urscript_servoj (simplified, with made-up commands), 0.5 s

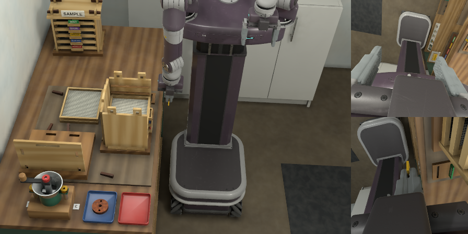R joints 5 31 53 104 -46 4 42, 261 -219 104, -19 -4 -98, 0 -100 4, 3. L joints -26 -15 21 125 0 50 26, 273 87 413, 0 0 -100, 0 -100 0, 94. Torso joints 905. Base. Camera 1657 -195 1457, -69 0 -72, -3 100 3
right: servoj([0.0860, 0.5426, 0.9167, 1.8118, -0.8003, 0.0777, 0.7263])
right: rq_move(247)
left: servoj([-0.4477, -0.2694, 0.3610, 2.1852, -0.0022, 0.8644, 0.4489])
left: rq_move(0)
set_torso([0.905])
set_base([0.000, 0.000, 0.0000])

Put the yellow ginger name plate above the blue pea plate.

right: servoj([-0.0231, 0.7284, 0.4051, 1.8252, -0.5659, 0.5080, 0.5997])
right: rq_move(254)
left: servoj([-0.4473, -0.2664, 0.3607, 2.1822, -0.0003, 0.8662, 0.4474])
